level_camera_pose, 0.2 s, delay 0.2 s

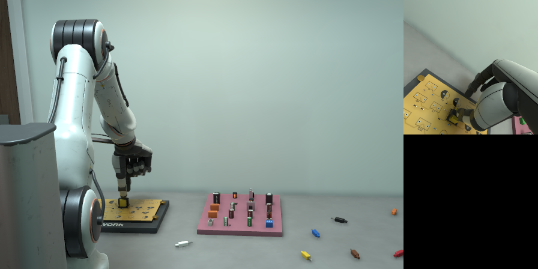R -249 514 1471, 0 100 5, 9 -4 99, 14, tips 30 40 178, 30 92 178, 8 57 91, -14 54 83, -30 53 77. Base. Camera 593, -1 23 97, 100 3 0
R438628618500600505509496599014t500500500i500500500m500500500r500500500l500500500 B500500500

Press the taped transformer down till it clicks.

R438633617500600505509495599013t499501499r499500500l501500500
